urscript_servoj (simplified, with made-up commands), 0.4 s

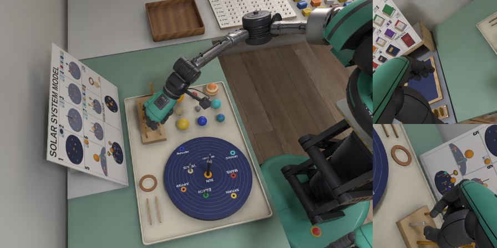R joints 62 50 -49 90 52 -63 4, 636 -276 94, 9 -19 -98, 92 40 0, 7, tips 15 31 124, 16 62 125, 7 44 74, -10 41 66, -21 39 59. L joints 71 75 -25 136 81 -100 52, 404 252 320, 0 -1 -100, -100 -1 0, 96, tips 15 12 123, 21 -106 124, 4 -106 125, -12 -107 122, -28 -104 102. Torso joints 202. Base. Camera 717 257 911, -17 -52 -84, -94 34 -2
right: servoj([1.0805, 0.8743, -0.8468, 1.5746, 0.9046, -1.1079, 0.0672])
right: rq_move(237)
right: set_thumb([0.015, 0.031, 0.124])
right: set_index([0.016, 0.062, 0.125])
right: set_middle([0.007, 0.044, 0.074])
right: set_ring([-0.010, 0.041, 0.066])
right: set_little([-0.021, 0.039, 0.059])
left: servoj([1.2477, 1.3161, -0.4331, 2.3705, 1.4085, -1.7403, 0.9037])
left: rq_move(0)
left: set_thumb([0.015, 0.012, 0.123])
left: set_index([0.021, -0.106, 0.124])
left: set_middle([0.004, -0.106, 0.125])
left: set_ring([-0.012, -0.107, 0.122])
left: set_little([-0.028, -0.104, 0.102])
set_torso([0.202])
set_base([0.000, 0.000, 0.0000])

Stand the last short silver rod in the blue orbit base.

right: servoj([1.0444, 0.8625, -0.8599, 1.5495, 0.8784, -1.0640, 0.0662])
right: rq_move(238)
